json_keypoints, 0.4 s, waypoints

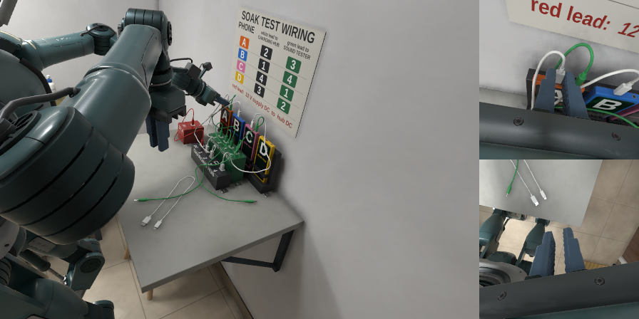R 329 -217 312, 7 3 -100, 44 -90 0, 13. L 700 167 205, 88 0 -48, 0 -100 0, 11. Base. Camera 192 -689 606, 49 68 -55, 85 -51 14
{"right": {"points": [320.8, -220.9, 431.5, 321.6, -202.8, 311.7, 336.1, -232.1, 311.8]}, "left": {"points": [594.8, 166.9, 262.8, 700.1, 151.9, 205.1, 699.9, 182.6, 205.1]}, "base": [0.0, 0.0, 0.000]}

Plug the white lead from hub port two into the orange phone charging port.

{"right": {"points": [323.2, -220.3, 431.0, 323.7, -202.2, 311.3, 338.2, -231.6, 311.4]}, "left": {"points": [595.9, 167.1, 267.0, 700.1, 157.5, 207.4, 700.0, 177.5, 207.4]}, "base": [0.0, -0.1, 0.000]}
